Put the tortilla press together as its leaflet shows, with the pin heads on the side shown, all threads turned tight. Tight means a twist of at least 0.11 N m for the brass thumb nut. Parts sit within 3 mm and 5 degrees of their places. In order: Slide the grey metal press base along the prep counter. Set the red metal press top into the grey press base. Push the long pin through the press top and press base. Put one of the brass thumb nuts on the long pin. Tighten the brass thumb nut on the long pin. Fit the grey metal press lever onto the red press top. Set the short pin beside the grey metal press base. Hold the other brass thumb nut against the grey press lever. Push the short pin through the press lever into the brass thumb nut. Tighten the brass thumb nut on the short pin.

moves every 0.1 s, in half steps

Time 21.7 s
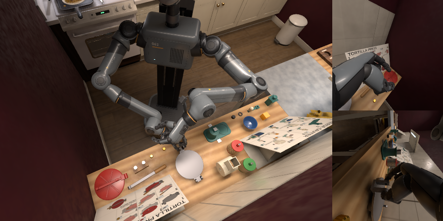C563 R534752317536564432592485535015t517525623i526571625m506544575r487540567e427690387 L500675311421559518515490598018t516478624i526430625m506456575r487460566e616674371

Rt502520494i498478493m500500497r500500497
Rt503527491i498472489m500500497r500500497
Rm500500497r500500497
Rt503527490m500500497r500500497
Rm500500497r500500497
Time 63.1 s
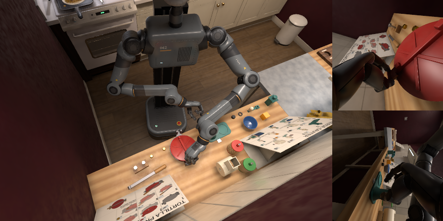C563 R562745364544563436588485546018t517522624i526570625m506544575r487540566e436726404 L549752298514586450587514548007t519470623i525437625m506455563r486457556e623693396

L503496498499506498500
L500494507500504500500
L498494511
L497496512t501472489i498525489
L497496510
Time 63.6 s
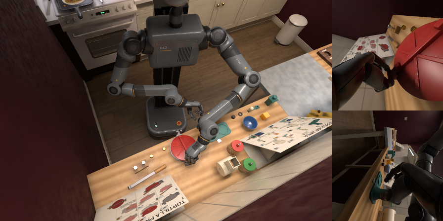C563 R563745364544564437588485546018t517522624i526570625m506544575r487540566e436726404 L549752299513585450588514546007t519470623i525437625m506455563r486457556e624692396

hold
L499496506
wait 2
Lt500472489
hold
L499500506
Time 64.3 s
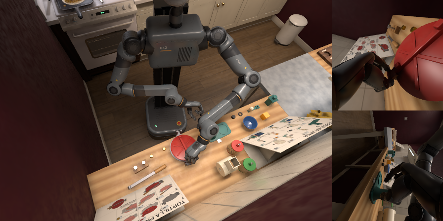C563 R562745364544564437588485546018t517522624i526570625m506544575r487540566e436726404 L549752299513585450588514546007t519469623i525437625m506455563r486457556e624692396

L499502506
L501504504
L501504504
hold
hold
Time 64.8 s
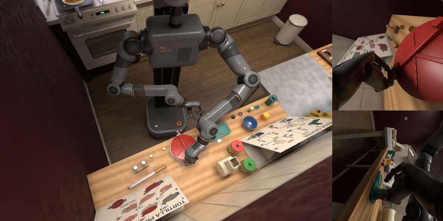C563 R562745364544564437588485546018t517522624i526570625m506544575r487540566e436726404 L549754299513586450588514546007t518469623i525436625m506455563r486457556e624694396

L501496504
hold
L501500502t500479492i499520492
Lt500493498i500507498
Lt500501500i500499500
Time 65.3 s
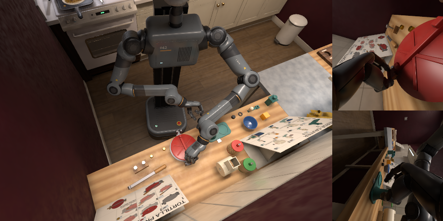C563 R562745364544563437588485546018t517522624i526570625m506544575r487540566e436726404 L549754299513585450588514546008t518469623i525435625m506455563r486457556e624694397

Lt500502500
Lt500502500i500499500
Lt500502500i500499500
Lt499505500i500496500m500500502r500501502
Lt499507500i501494499m500500506r500501505
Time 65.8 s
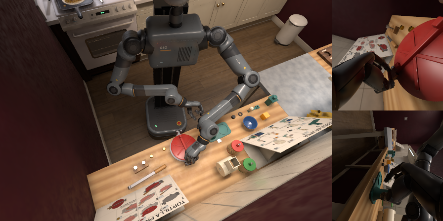C563 R562745364544563436588485546018t517522624i526570625m506544575r487540566e436726404 L549753299513585449588514545014t518474623i525432626m506455563r486457556e624693396

Lt499505500r500501506
Li500498499m500500506r500501505
Li500501500m500500505r500501505
Lm500501505r500501504e503482490
L498500501r500501503e502468483
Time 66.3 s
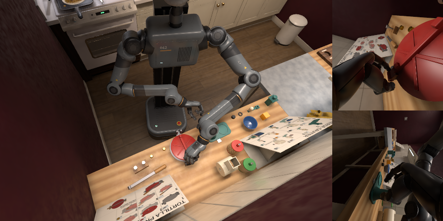C563 R563745365544563436588485546018t517522624i526570625m506544575r487540566e436726404 L549754300513585450588513546020t517479623i526429625m506456573r487460565e624692396

Le501462482
Lm500500501r500500501e501466484
L500494500
L501488502
L498484507500496500500
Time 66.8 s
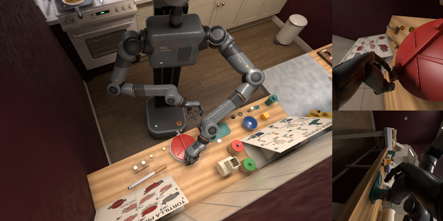C563 R562745364544563437588485546018t517522624i526570625m506544575r487540566e436726404 L549752300513585450588513546020t517479623i526429625m506456575r487460567e625685393

L494484515500492500500
L488490524501486502500
L485498534501482504500
L483504540499478506500
L484508539499478506500
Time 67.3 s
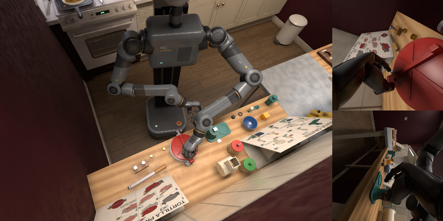C563 R562745364544564437588485546018t517522624i526570625m506544575r487540566e436726403 L546751307518586452580515558020t517479623i526429625m506456575r487460567e626690397

L487512530500484503500
L493514518501490502500
L496512505
L498510501
hold
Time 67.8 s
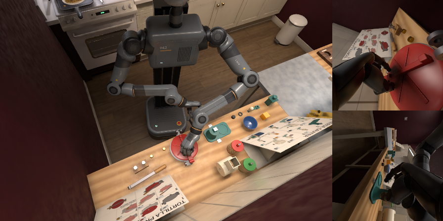C563 R562745364544563436588485546018t517522624i526570625m506544575r487540566e436726403 L544754311520587454575517564020t517479623i526429625m506456575r487460567e625696399

hold
L500502500
hold
Lt500498500i500503500
Lt500496500i499505500
hold
Lt501496500i500505500
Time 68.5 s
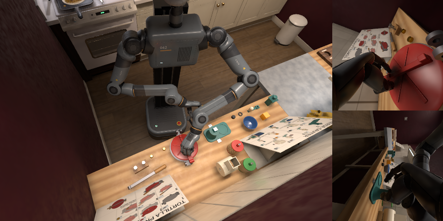C563 R562745365544563436588485546018t517522624i526570625m506544575r487540566e436726404 L544754311520587454575517564014t516475623i525434625m506456575r487460567e625696399

Lt501496500i500505500
Li500505500
Lt500496500i499505500
Lt500496500i499505500
Lt500496500i499505500
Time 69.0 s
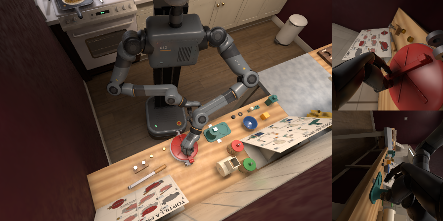C563 R562745364544563436588485546018t517522624i526570625m506544575r487540566e436726404 L544754311520587454575517564006t516471623i525440625m506456575r487460567e625696399

Lt500496500i500500499
Lt500496500i500499499
Lt500496500
Lt500496500
Lt500496500i500499500
Lt501496499i500505499
Lt502488496i499513496m500500497r500500497
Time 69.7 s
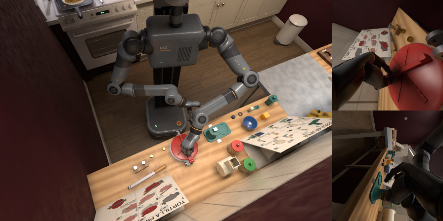C563 R562745364544563436588485546018t517522624i526570625m506544575r487540566e436726404 L545754311520587454575517564000t516464624i525440625m506456575r487460567e625696399

Li499512496
L500498500t501488496i499512496m500500497r500500497
L500496500t502488496m500500497r500500497
L500494500m500500497r500500497
L500492500m500500497r500500497
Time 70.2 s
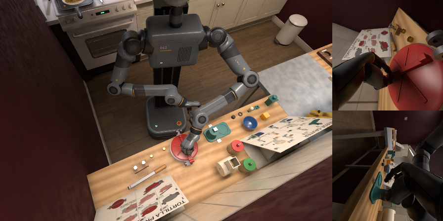C563 R562745364544564437588485546018t517522624i526570625m506544575r487540566e436726404 L544754311520587454575517564000t516463623i525441625m506456570r487460562e625696399

L500492500t502485495i499514494m500500497r500500497
L500492500t503483494i499517493m500500497
Lt503480492i498519491m500500497r500499498
L500492500t503477491i498522490m500500497r500499498
Lt504475489i498524488m500499498
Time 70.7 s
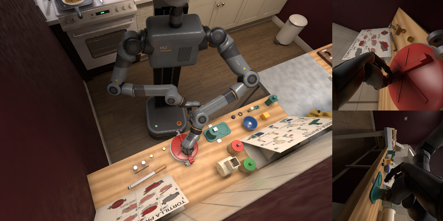C563 R562745364544564437588485546018t517522624i526570625m506544575r487540566e436726404 L545754311520587454575516564000t516463623i524442624m506456565r487459558e625696399

Lt504473488i498525487m500499498r500499499
Lt505473488
Li498526487r500499499
L497494502500504500500
L494496502
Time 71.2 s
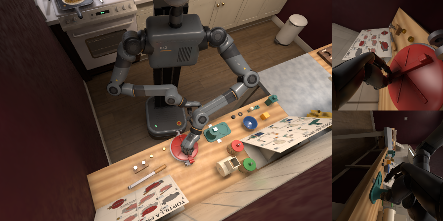C563 R562745364544564437588485546018t517522624i526570625m506544575r487540566e436726403 L544753311520587454575517564000t515463623i524442624m506455563r486458556e625696399

L493496500499506498500
L490496500499508498500
L490496500500508500500
L491496502501506502500
L494498502500506500500
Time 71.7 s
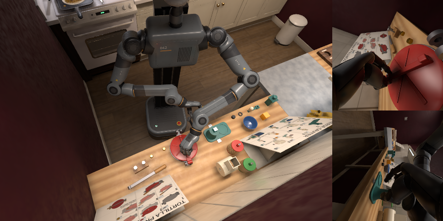C563 R563745364544564437588485546018t517522624i526570625m506544575r487540566e436726403 L542754310517587453579517559000t515463623i524443624m506455563r486457556e624695398

L494498502
L496498501500504500500
hold
L497498502
hold
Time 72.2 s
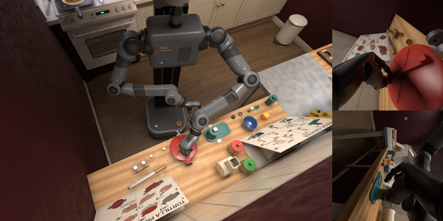C563 R563745364544564437588485546018t517522624i526570625m506544575r487540566e436726403 L542754310516586452580517557000t515463623i524443624m506455563r486457556e624695397

hold
Le502488493
Le503476488
Le504468485
hold
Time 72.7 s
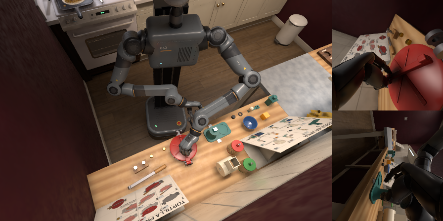C563 R563745364544564437588485546018t517522624i526570625m506544575r487540566e436726403 L542754310516586452580517557000t515463623i524443624m506455563r486457556e624691395

hold
L498498501
L500502500t507473488
L500506500
L498508501
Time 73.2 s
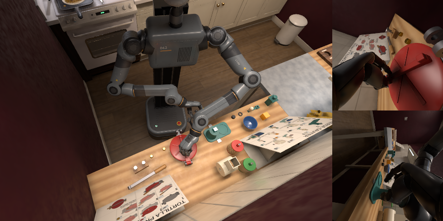C563 R563745364544564437588485546018t517522624i526570625m506544575r487540566e436726403 L542755310516586452580517557000t515463623i524443624m506455563r486457556e624692395

L498508501
L500504503
L500500503
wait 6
L501500502
hold
hold
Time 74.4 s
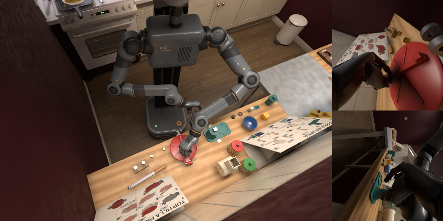C563 R562745364544564436588485546018t517522624i526570625m506544575r487540566e436726404 L542757310516586452580517557000t515463623i524443624m506455563r486457556e623693396

L500500503
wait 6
L501500504
Le502490496
hold
hold
Lt508473488i498526486
hold
hold
hold
L499500506
hold
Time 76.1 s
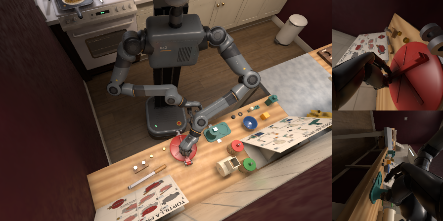C563 R562745364544564437588485546018t517522624i526570625m506544575r487540566e436726403 L542758310516586452580517557000t515462623i524443624m506455563r486457556e624692395

hold
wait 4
L499500506e501488494
hold
hold
hold
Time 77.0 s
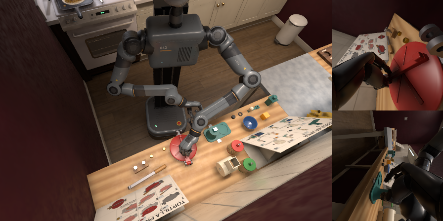C563 R562745364544564437588485546018t517522624i526570625m506544575r487540566e436726404 L542757310516586452580517557000t515463623i524443624m506455563r486457556e624690395

R484496499500504500500t500501500 Lt505486495i499514494
R466494498499508498500 Lt500501500i500501500
R444492495499514498500 L498494504i500499500
R424490489499520498500 L498488504t500502500i500499500
R412488479499524498500 L498478501t500502500i500499500
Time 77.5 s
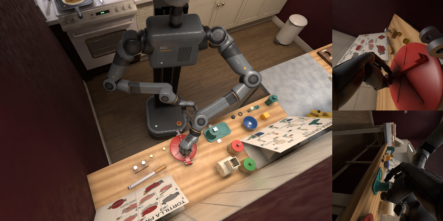C563 R551744363538563432592484537017t517523624i526570625m506544575r487540566e428725412 L542757311516587452580517557001t515465623i525440625m506455563r486457556e624690394

R406486471498524497500 L500470500t500502500i500498500
R409486461498524497500 L502476499t501510500i501492500m500501504r500501504
R415488456498524497500 L502486499t502511500i501491500m500502507r500502506
R417488449499524498500 Lm500502508r500502507
R417488445499524498500 L499496498m500500506r500501505
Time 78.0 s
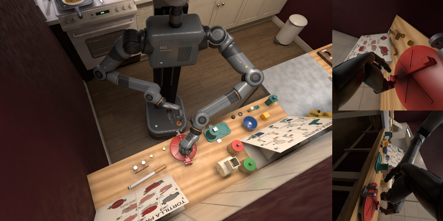C563 R529740354526561425596482519017t517523624i526570625m506544575r487540566e414717426 L542752310516586452581517557014t516475623i525432625m506457568r487459561e625686394

R419488438498524497500 Lm500499505r500500504
R422490436498522497500
R428490434499520498500 Lr500500502
R434490432499520498500e495494504
R437490429499520498500
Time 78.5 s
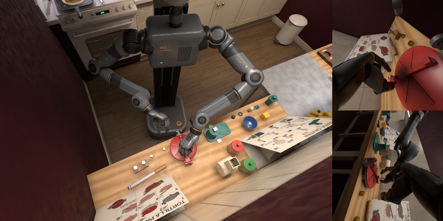C563 R506737335511560421598479498017t517523624i526570625m506544575r487540566e409712430 L542751310516586452581517557017t517477623i526430625m506456574r487460567e625686394

R438490427499520498500
R437488422497520500500
R439490418497518500500
R445490419499516498500
R450492423499516498500
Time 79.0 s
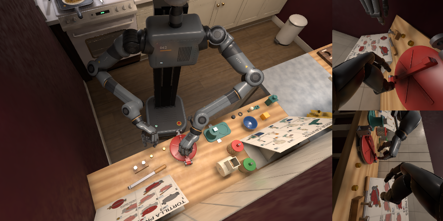C563 R489734313499559419596477482017t517523624i526570625m506544575r487540566e409710423 L542751310516586452581517557017t517477623i526430625m506456575r487460567e625686394

R457504429499514498500
R467516439499510498500 L501500502
R480532460500506500500
R492540476
R498534487
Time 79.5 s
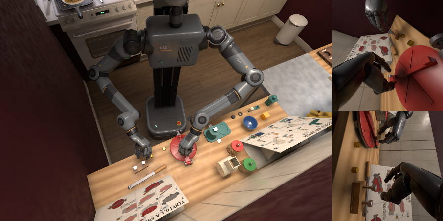C563 R481740299493559420594476474017t517523624i526570625m506544575r487540566e412713417 L542751310516586452581517557017t517477623i526430625m506456575r487460567e625686394

R501522494
R500512497
R499506498
hold
hold
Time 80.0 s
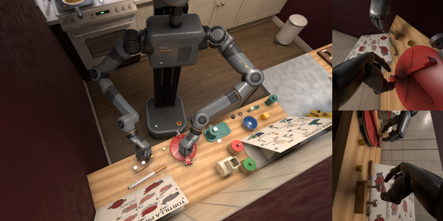C563 R481743298493559420594476474017t517523624i526570625m506544575r487540566e414714417 L542751310516586452581517557017t517477623i526430625m506456575r487460567e625686394

hold
hold
hold
L499500498
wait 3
R500506500t500501500
R500512497497500500500t500506499i500495499m500500499r500500499
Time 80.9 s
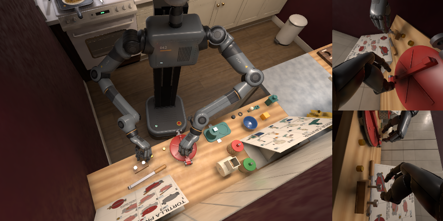C563 R481744298493559420594476474017t517523624i526570625m506544575r487540566e414714417 L542751310516586452581517557017t517477623i526430625m506456575r487460567e625686394

R500520493t500501500i500499500m500501500r500500501
R498524491498500501500t500504499i500497499r500500501
R500520493t500509498i499493498m500500498r500500498
R499516496t500498500i500501501m500499500r500500499
R499508498r500500501
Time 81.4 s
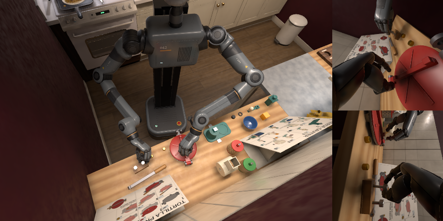C563 R480749296493558419594476475009t517529623i525566624m506544574r487540565e416717417 L542751310516586452581517557017t517477623i526430625m506456575r487460567e625686394

Rm500500501r500500501
Rr500500501
hold
Rt500503500i500497500
Rt500505500i500494500
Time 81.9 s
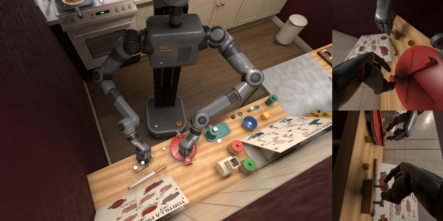C563 R480749296493558419594476475013t517526623i525567625m506544575r487540567e416717417 L542751310516586452581517557017t517477623i526430625m506456575r487460567e625686394

hold
Rt500504501i500494500
Ri500494500
Rt500499500i500498500
Rt500504498i499495498r500500499
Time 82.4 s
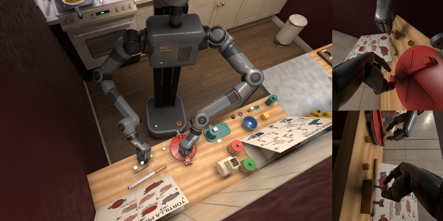C563 R480749296493558419594476475007t517528624i525561626m506544575r487540567e416717417 L542751310516586452581517557017t517477623i526430625m506456575r487460567e625686394

Rt501509497i500492497m500500497r500500497
Rt501511497i499490496
Rm500500497r500500497
Rt501511497i499490496m500500497r500500497
Ri499490497m500500497r500500497
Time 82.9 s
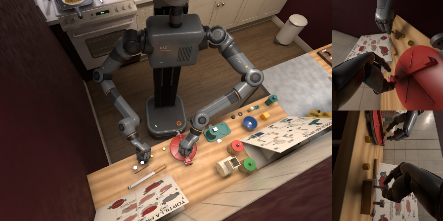C563 R480749296493558419594476475005t516530623i525560625m506544570r487540562e416717417 L542751310516586452581517557017t517477623i526430625m506456575r487460567e625686394

Rm500500497r500500497
hold
Rt503510498m500500497r500501497 L500498500
L492486503499500498500
L483472508495500496500
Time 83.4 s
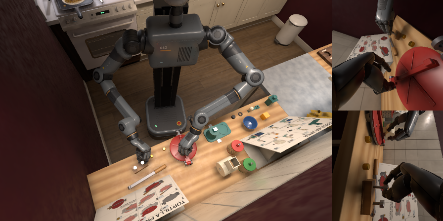C563 R480749296493558419594476475005t516530623i525560625m506544566r487541558e416717417 L541749311517586452581516557017t517477623i526430625m506456575r487460567e625686393

R500494500m500501498r500501498 L468456514492498493500
R500488500 L453442520490496490500
R498476501 L439444525485496486500e468488467
R498466501 L430456527484496485500
R501458502 L423478530482494483500
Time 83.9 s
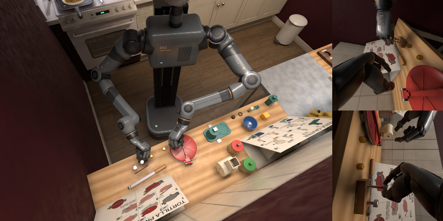C563 R480743297493558419594477475005t516530623i525560625m506545564r487542556e415715416 L526736316527577442580515557017t517477623i526430625m506456575r487460567e618684387

R500454500 L418502534481494482500
R500460500 L421530531481494482500e413540467
R502470499 L429552528482496483500e413542477
R500484500 L449562518486498488500e431542491
R500492500 L469564508492498493500e451536501
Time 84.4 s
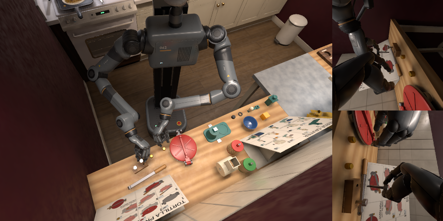C563 R480736296493558419594476475005t516530623i525560625m506545564r487542556e411711414 L509745322539563433580512559017t517477623i526430625m506456575r487460567e597694380

L490560500496498498500e472528506
L501552494
L504538492
L505524494
L502512496
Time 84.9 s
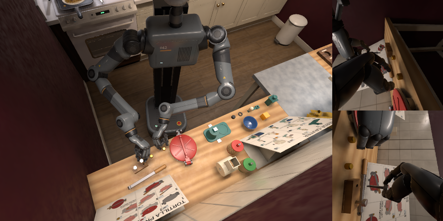C563 R480736296493558419594476475005t516530623i525560625m506545564r487542556e411711414 L509757321540562432580513559017t517477623i526430625m506456575r487460567e593699382

L502506499
hold
hold
hold
L502502499t500498500i500502500
L503508498t500494499i499507498m500500499r500500499
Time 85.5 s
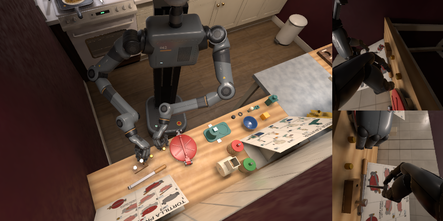C563 R480736296493558419594476475005t516530623i525560625m506545564r487542556e411711414 L509758321540562432580513559017t517477623i526431625m506456575r487460567e593700382

L503516498t500499500i500502500m500500501r500500499
Rt504510497m500500499r500501500 L503522498i500499500m500500501r500500501
L506524498r500500501
L506522498
L503516498
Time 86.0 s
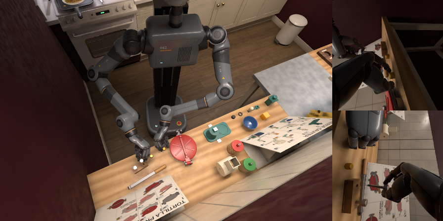C563 R480736296493558419594476475006t518530623i525560625m506545563r486543556e411711414 L510764320540562432580513559015t517476623i525432625m506456575r487460567e592702383

L502510499
L500506500
hold
hold
Lt500495500i500503500
hold
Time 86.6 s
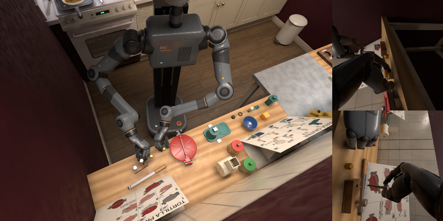C563 R480735297493558419594476475006t518530623i525560625m506545563r486543556e411711414 L510765320540562432580513559015t517475623i525432625m506456575r487460567e592703383

Li500504500
Lt500496500i500504500
Li499505500
Lt500497500i499506500
Lt500497500i499507499
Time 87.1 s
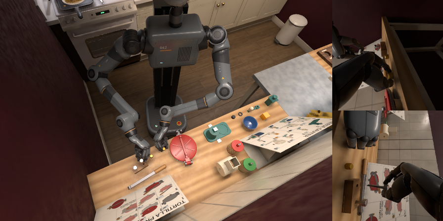C563 R480735297493558419594476475006t518530623i525560625m506545563r486543556e411711414 L510764320540562432580513559007t517469623i525435626m506456575r487460567e592703383

Rt501510497 Lt500501500
Lt500497499i499507498m500500499r500500499
Lt501493498i499510497m500500497r500500497
Lt501489497i499512496
Lm500500497r500500497
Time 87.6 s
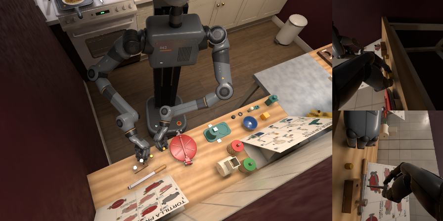C563 R480736297493558419594476475005t517531623i525560625m506545563r486543556e411711414 L510764320540562432580513559004t516468623i525437625m506456573r487460565e592703383

Li499512496m500500497r500500497
Lm500500497r500500497
Lt503491498m500500497r500500497
Lm500500497r500500497
hold
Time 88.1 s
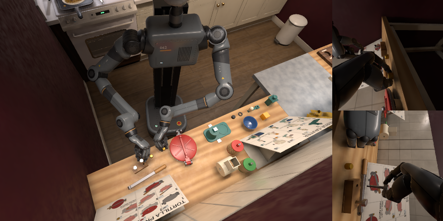C563 R480735297493558419594476475005t517531623i525560625m506545563r486543556e411711414 L510764320540562432580513559004t516467623i525438625m506456568r487460560e592703383

R504500499503502498500 L503502500m500500497r500499498
R510502497508506494500 L503496500e501490494
R522502496516512485500 L506484498m500500497r500499498
R532504493528522477500 L508468497502496503500t502494498i499508498m500499498r500499499
R538506491535526474500 L517454492506490515500t502496499i499505499m500499500
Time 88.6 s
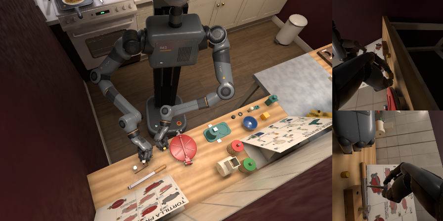C563 R484737296492568427588470463005t516531623i525560625m506545563r486543556e416715412 L511761320540563433579513560004t516468623i525438625m506456564r487458557e593700382

R538506491537528473500 L532444486512482526500m500500502r500500501
R538506491537528470500 L544440482516474538500r500500502
R538508491537528470500 L550440480518470544500t502494499i500506498e554486515
R538508491540530470500 L553446478519470546500t501495499m500500501e552486516
R540508490540530470500 L554452475519468546500r500500501
